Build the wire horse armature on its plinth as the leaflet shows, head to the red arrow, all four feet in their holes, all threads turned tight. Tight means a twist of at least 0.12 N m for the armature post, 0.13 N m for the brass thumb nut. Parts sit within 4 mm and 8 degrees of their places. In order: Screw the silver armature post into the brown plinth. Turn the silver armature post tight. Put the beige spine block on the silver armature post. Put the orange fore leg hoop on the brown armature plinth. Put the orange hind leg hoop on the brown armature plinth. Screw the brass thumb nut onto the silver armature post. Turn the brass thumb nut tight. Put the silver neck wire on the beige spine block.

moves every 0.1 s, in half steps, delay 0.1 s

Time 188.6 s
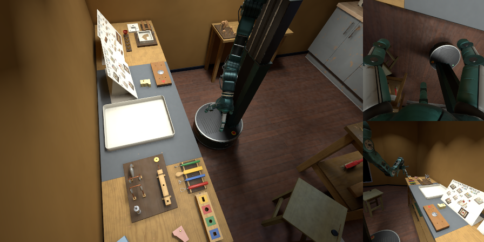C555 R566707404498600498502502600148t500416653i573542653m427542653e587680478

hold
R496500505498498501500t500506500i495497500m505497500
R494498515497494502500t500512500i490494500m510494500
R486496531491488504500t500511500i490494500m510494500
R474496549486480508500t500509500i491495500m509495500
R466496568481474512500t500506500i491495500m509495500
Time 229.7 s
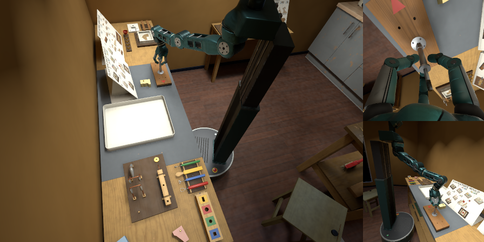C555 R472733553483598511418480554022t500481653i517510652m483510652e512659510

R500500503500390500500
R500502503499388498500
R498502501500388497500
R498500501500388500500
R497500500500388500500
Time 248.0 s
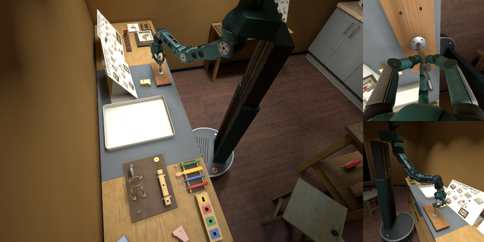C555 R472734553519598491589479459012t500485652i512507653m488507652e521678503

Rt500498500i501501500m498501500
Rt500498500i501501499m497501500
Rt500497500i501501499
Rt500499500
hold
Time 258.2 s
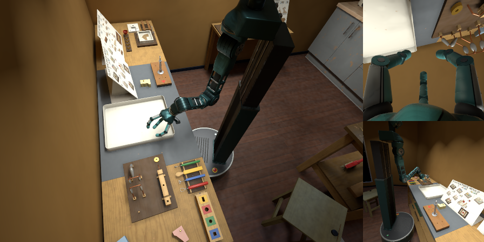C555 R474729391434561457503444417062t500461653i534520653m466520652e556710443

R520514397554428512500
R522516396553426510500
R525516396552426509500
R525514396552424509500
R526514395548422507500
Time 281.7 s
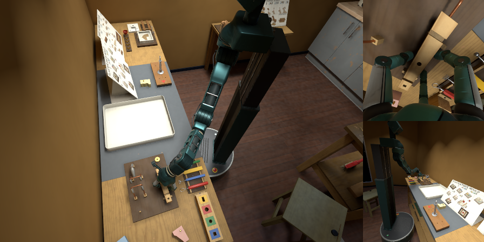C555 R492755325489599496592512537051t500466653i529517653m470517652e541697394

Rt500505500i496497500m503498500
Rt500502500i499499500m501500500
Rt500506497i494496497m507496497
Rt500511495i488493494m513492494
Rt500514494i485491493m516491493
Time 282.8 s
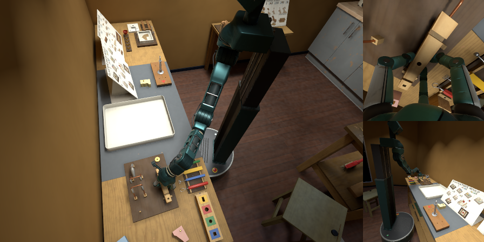C555 R492755324489599496592512537030t500471652i518510650m482510650e541697394

R500480503t500515494i495494497m507493496
R500464510498502501500i495494497m507492496
R496452521497506500500i496493497m506492496
R493448540496510501500i496493497m506491496
R487448560494514502500t500516494i496492497m506491496
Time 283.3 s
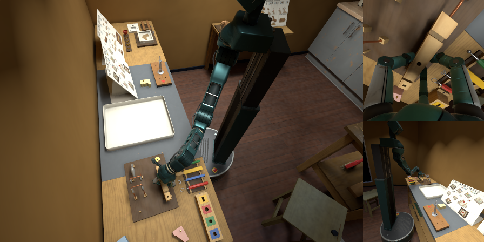C555 R492748327489599495593512535030t500471652i518510650m482510650e541699396

R485452576492518503500i497492497m506490496
R483456590491520502500i497492497m505490496
R482458596491522502500i497492498m505490496
R480460600492524503500i497492498m505490496
R480462603492526503500i498492498m505490496
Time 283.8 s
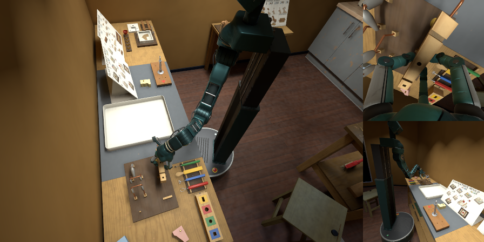C555 R488736345486598489597516520030t500471652i518510650m482510650e542710410

R480464603492528503500i498491498m504490496
R480466603492528503500i498491498m504490496
R480466603492528503500i499491498m504489496
R480466603492530503500i499491498m504489497
R480468603492532503500i499491498m503489497
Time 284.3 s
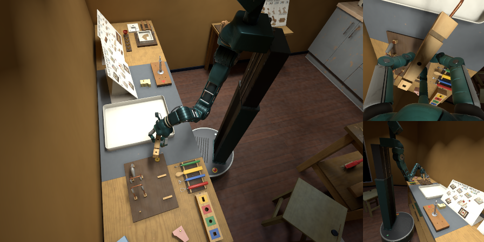C555 R482724376478596484597521491030t500471652i518511650m482510650e543716422

R478468604494534505500i499491498m503489497
R480468603494534505500i499491498m503489497
R482470599494532505500i499491498m503489497
R481474592494532505500i499491498m503489497
R486480568495524504500i499491498m503489497
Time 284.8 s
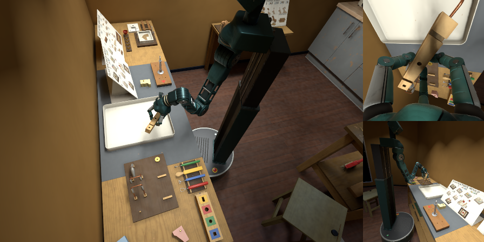C555 R477716404469594484589523461030t500471652i518511650m482510651e540719431

R490486543497516502500i499491498m503489497
R496494521i499491498m503489497
R499498506i499491498m503489497
R500500500503502500500i499491498m503489497
Ri499491498m503489497
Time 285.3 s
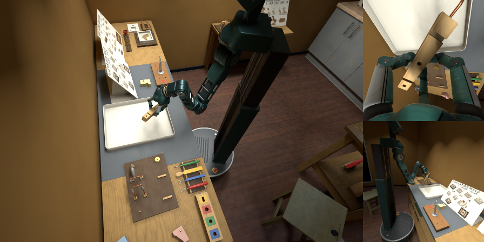C555 R475712415465593485583523449030t500471652i518511650m482510651e539719434

Ri499491498m503489497
Ri499491498m503489497 B500500501
Ri499491498m503489497 B499500509
Ri499491498m503489497 B498500525
Ri499491498m503489497 B497500542
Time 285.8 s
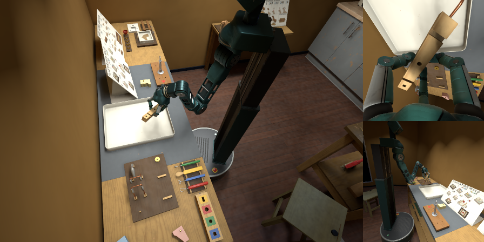C555 R475713414465593486583523449030t500471652i518511650m482510651e539719433

R502498496500498500500t500517493i499491498m503489496 B496500555
Ri499491498m503489496 B495500563
Ri499491498m503489496 B495500566
Ri499491498m503489497 B495500562
Ri499491498m503489497 B496500555
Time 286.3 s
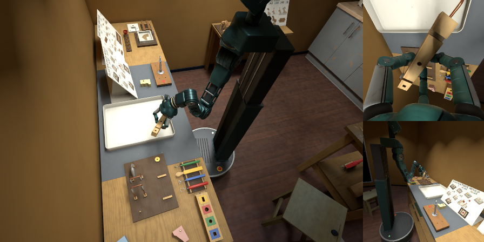C555 R488712391469593479592523468030t500471652i518511650m482510650e546719423

Ri499491498m503489497 B497500543
Ri499491498m503489497 B498500527
R497500502i499491498m503489497 B499500511
R498500504i499491498m503489497 B500500510
Ri499491498m503489497 B501500523
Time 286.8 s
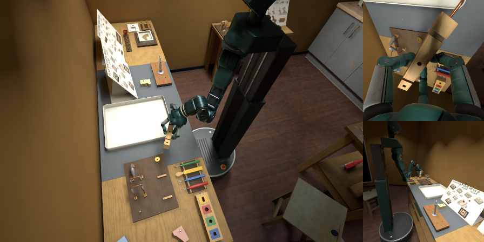C555 R498712378472593475595523481030t500471652i518511650m482510650e551719418

Ri499491498m503489497 B502500540
R502500496i499491498m503489497 B503500553
Ri500491498m503489497 B504500563
Ri500491498m503489497 B504500568
Ri499491498m503489497 B503500568
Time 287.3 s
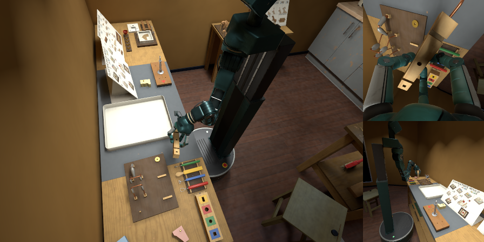C555 R510712364477593471597523497030t500471652i518511650m482510650e556719412

Ri499491498m503489497 B503500563
Ri499491498m503489497 B503500554
Ri499491498m503489497 B502500543
Ri499491498m503489497 B501500529
Ri499491498m503489497 B501500512
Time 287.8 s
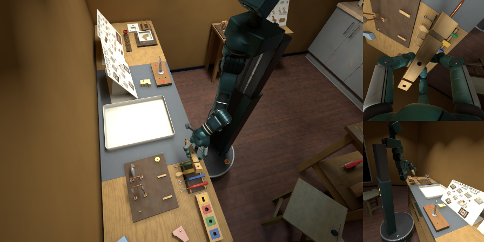C555 R530712347484593467595523519031t500471652i519511650m482510650e564719404

R497500502i499491498m503489497
R497500502i499491498m503489497
Ri499491498m503489497
Ri499491498m503489497
Ri499491498m503489497
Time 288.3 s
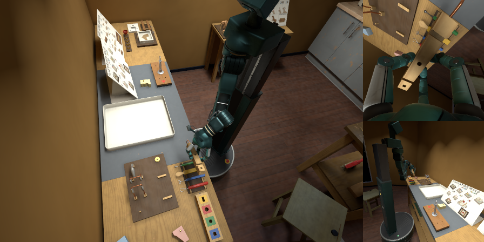C555 R531713346485593466595523521031t500471652i519511650m482510650e564719404

Ri499491498m503489497
Ri499491498m503489497
Ri499491498m503489497
Ri499491498m503489497
R499498498i499491498m503489497
R490494493495506496500i499491498m503489497
R476486485488514491500i499491498m503489497
R454474475479526486500i499491498m503489497
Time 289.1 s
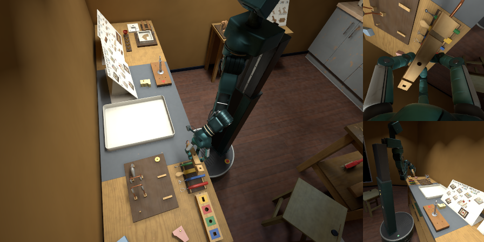C555 R530712345485592464596522517031t500471652i519511650m482510650e564718403

R434464465472536479500i499491498m503489497
R420458463468540477500i499491498m503489497
R412452469465544476500i499491498m503489497
R409450478464544479500i499491498m503489497
R408452487466542481500i499491498m503489497
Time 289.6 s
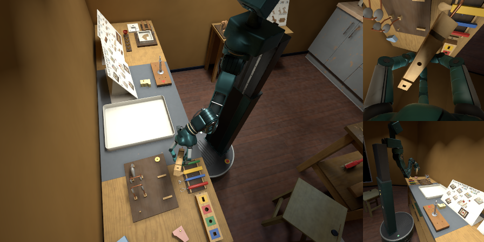C555 R510701336487581444597501478031t500471652i519511650m482510650e551712394

R404452495467540482500i499491498m503489497
R404452502468540484500i499491498m503489497
R404454509468540484500i499491498m503489497
R405456516469540486500i499491498m503489497
R406456525470538487500i499491498m503489497
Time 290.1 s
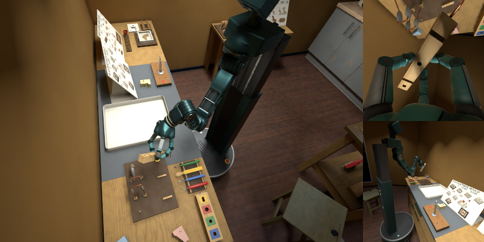C555 R482687335474564428580473447030t500471652i519511650m482510650e535703392

R408458531470538487500i499491498m503489497
R410460537470538487500i499491498m503489497
R412462543470536487500i499491498m503489497
R412464549472536489500i499491498m503489497
R415466554473536490500i499491498m503489497
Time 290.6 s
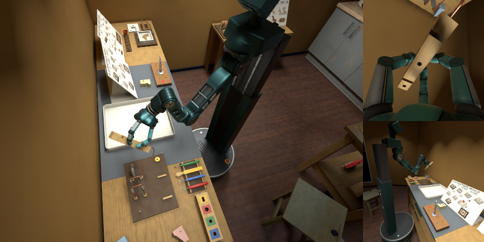C555 R457676345455548425553447434030t500471652i519511650m482510650e521696397

R419468558473536490500i499491498m503489497
R421470564472536489500i499491498m503489497
R424472569473536490500i499491498m503489497
R427474572473536490500i499491498m503489497
R430478577473536490500i499491498m503489497
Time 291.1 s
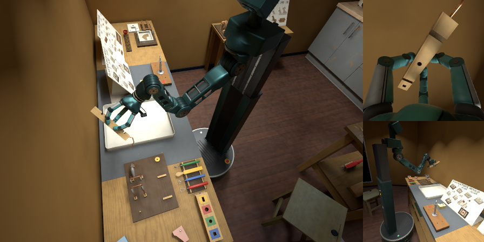C555 R434667363434534433524426438030t500471652i519511650m482510650e509690405

R436480581476536491500i499491498m503489497
R440482583476536491500i499491498m503489497
R442484586474534492500i499491498m503489497
R447486590474534492500i499491498m503489497
R451488594474536492500i499491498m503489497
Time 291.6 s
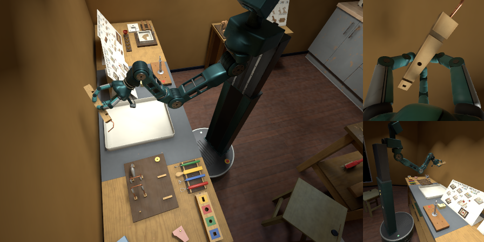C555 R416662386417526451498411455030t500471652i519511650m482510650e501685416

R455490596474536492500i499491498m503489497
R459494596474534492500i499491498m503489497
R463496598475534494500i499491498m503489497
R468498601475536494500i499491498m503489497
R474502602474536492500i499491498m503489497
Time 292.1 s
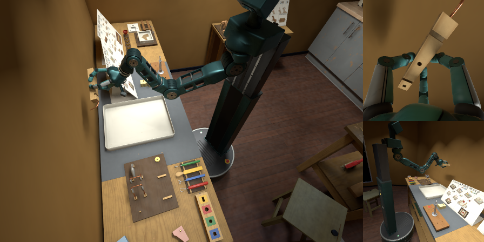C555 R403660414406524475480404482030t500471652i519511650m482510650e496681428

R478504604474536492500i499491498m503489497
R482504603475536494500i499491498m503489497
R487508602475536494500i499491498m503489497
R492512603474536492500i499491498m503489497
R496512605472536493500i499491498m503489497
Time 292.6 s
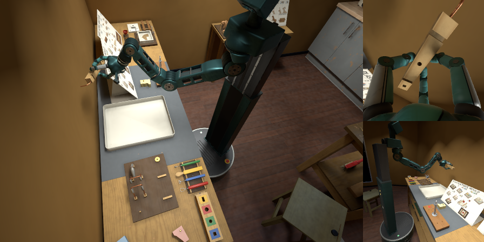C555 R398662443404528502473405515030t500471652i519511650m482510650e494677441

R502514606474536495500i499491498m503489497
R506518605474536495500i499491498m503489497
R511520602472536493500i499491498m503489497
R516520601472536493500i499491498m503489497
R520522600472536493500i499491498m503489497
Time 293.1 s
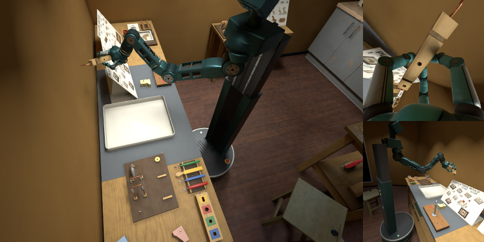C555 R400667473411538526478415548031t500471652i519511650m482510650e495675454

R526526598472538493500i499491498m503489497
R530528597472538493500i499491498m503489497
R535530596472538493500i499491498m503489497
R540530593471538494500i499491498m503489497
R544532589471540494500i499491498m503489497
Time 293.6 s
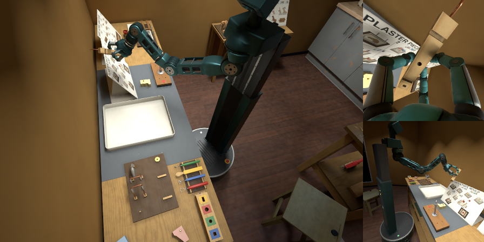C555 R408676501427553544496433574031t500471652i519511650m482510650e498673467

R550534587471540494500i499491498m503489497
R552536583468540494500i499491498m503489497
R557538580468542494500i499491498m503489497
R560538577468542494500i499491498m503489497
R567540572466542495500i499491498m503489497
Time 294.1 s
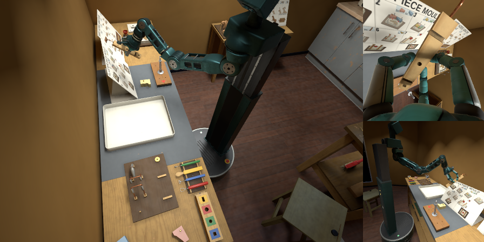C555 R423686524450571550525457587031t500471652i519511650m482510650e504672479

R570540570464544495500i499491498m503489497
R574542565464546495500i499491498m503489497
R577540560464546495500i499491498m503489497
R581544554461548494500i499491498m503489497
R583542550459550496500i499491498m503489497
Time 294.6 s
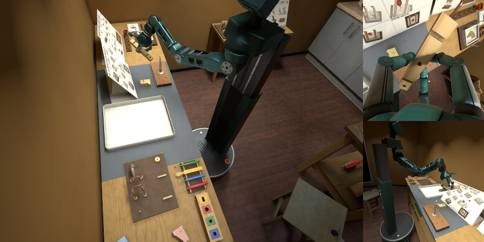C555 R444699542474589538560485578031t500471652i519511650m482510650e513672491

R582540543458550497500i499491498m503489497
R583538538458548497500i499491498m503489497
R581534532459546498500i499491498m503489497
R574532525462544499500i499491498m503489497
R555524516470534497500i499491498m503489497
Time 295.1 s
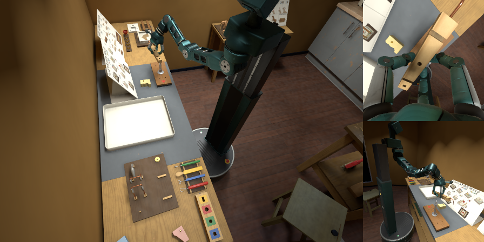C555 R467710552487599508590508544031t500471652i519511650m482510650e525672502

R536514511482522499500i499491498m503489497
R516506505490512500500i499491498m503489497
Ri499491498m503489497
Ri499491498m503489497
Ri499491498m503489497
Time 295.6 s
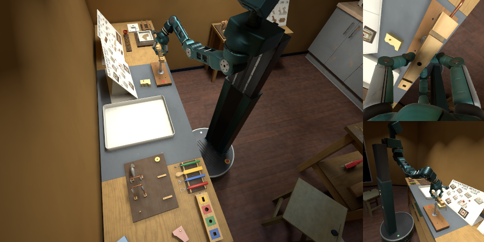C555 R474713554488599496595512528031t500471652i519511650m482510650e531672506

Ri499491498m503489497
Ri499491498m503489497
Ri499491498m503489497
Ri499491498m503489497
Ri499491498m503489497
Ri499491498m503489497
Ri499491498m503489497
R502500499502498499500i499491498m503489497
R502504499504498495500i499491498m503489497
R500508497504498492500i499491498m503489497
R500510497504498492500i499491498m503489497
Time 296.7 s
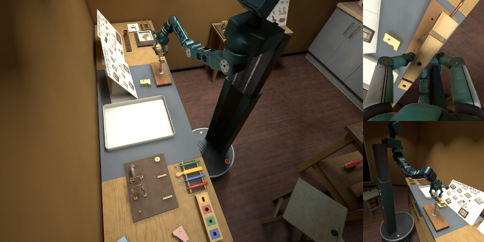C555 R474713554490599498595510530031t500471652i519511650m482510650e530672505

R502510499i499491498m503489497
R502508499i499491498m503489497
Ri499491498m503489497
Ri499491498m503489497
Ri499491498m503489497
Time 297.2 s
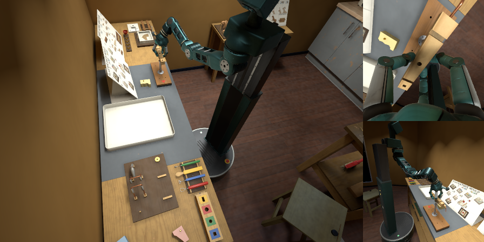C555 R474716554494600499595506531031t500471652i519511650m482510650e529672505

R500500500i499491498m503489497
Ri499491498m503489497
R500500500i499491498m503489497
R500502500i499491498m503489497
R500506500i499491498m503489497
R502512499i499491498m503489497
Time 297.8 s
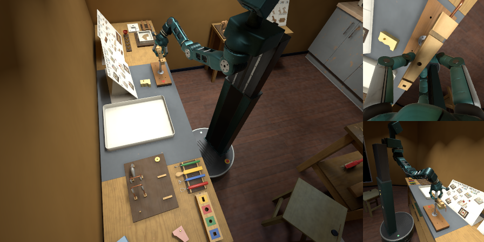C555 R474716554494600499595506531031t500471652i519511650m482510650e529672505

R502514499i499491498m503489497
R500512500i499491498m503489497
R500510500i499491498m503489497
Ri499491498m503489497
R502502499i499491498m503489497
